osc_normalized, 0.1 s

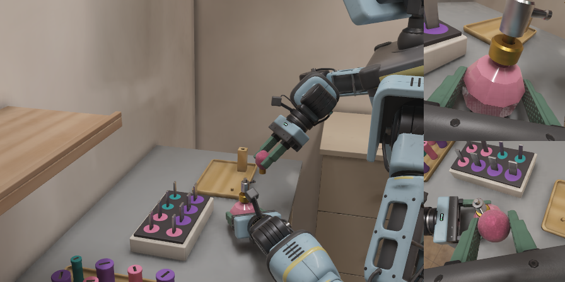R 408 57 171, 54 47 -69, 66 -75 1, 38. L 430 118 36, 58 -76 -27, -79 -61 0, 75. Base. Camera 83 1128 660, 37 -85 -37, -92 -40 0

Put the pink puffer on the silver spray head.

[-0.033, 0.025, 0.025, 0.000, -0.002, 0.022, 0.39, 0.000, 0.000, 0.000, 0.000, 0.000, 0.000, -0.18, 0.000, 0.000, 0.000]
